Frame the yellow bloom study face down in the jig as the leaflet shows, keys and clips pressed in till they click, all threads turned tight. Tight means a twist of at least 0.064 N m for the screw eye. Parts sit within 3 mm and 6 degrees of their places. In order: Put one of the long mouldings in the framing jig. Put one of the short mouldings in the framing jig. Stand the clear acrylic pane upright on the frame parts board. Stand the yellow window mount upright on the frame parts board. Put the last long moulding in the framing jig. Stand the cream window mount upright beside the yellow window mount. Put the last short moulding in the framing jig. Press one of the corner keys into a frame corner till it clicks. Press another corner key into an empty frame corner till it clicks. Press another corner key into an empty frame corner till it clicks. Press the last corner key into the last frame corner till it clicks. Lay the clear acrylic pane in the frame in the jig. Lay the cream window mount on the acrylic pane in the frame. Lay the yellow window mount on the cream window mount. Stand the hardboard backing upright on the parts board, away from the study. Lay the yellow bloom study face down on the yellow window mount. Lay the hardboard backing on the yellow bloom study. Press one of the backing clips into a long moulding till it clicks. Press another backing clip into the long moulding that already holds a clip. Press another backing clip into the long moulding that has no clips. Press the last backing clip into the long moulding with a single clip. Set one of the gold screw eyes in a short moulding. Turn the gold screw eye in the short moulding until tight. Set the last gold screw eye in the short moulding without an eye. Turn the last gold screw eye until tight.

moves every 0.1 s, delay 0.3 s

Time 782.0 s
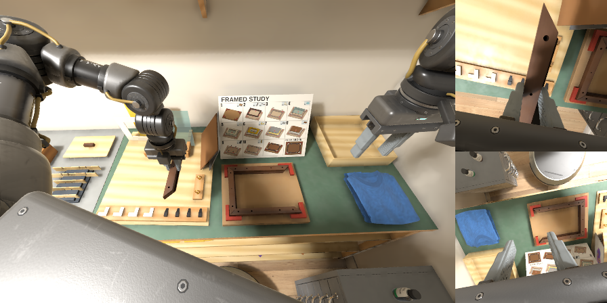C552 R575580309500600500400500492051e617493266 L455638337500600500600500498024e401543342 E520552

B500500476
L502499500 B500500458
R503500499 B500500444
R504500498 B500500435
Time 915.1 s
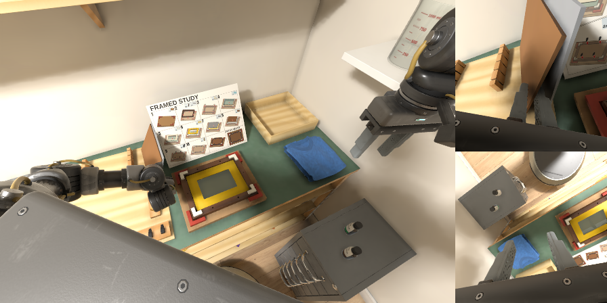C552 R575580309500600500400500492051e617494266 L422675356455550574584551517012e389611309 E520552

hold
L499498499
L496495498
L492491497
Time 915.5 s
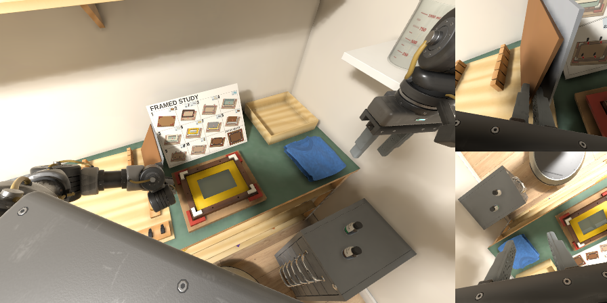C552 R575580310500600500400500492051e617494266 L422675356455549574584551517008e389611309 E520552

L488487495
L486485495500501499497
L486484495
L488483496
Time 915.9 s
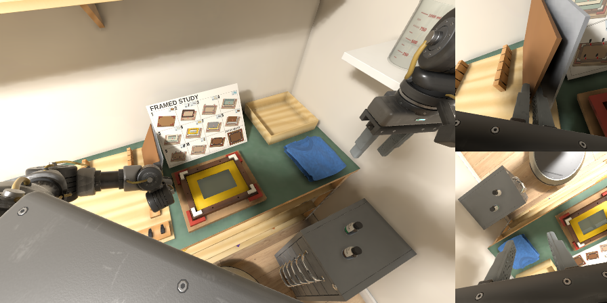C552 R575580309500600500400500492051e617494266 L420673355455549574584551517007e387610307 E520552

L490483497
L494488499
hold
L500499500501500501506
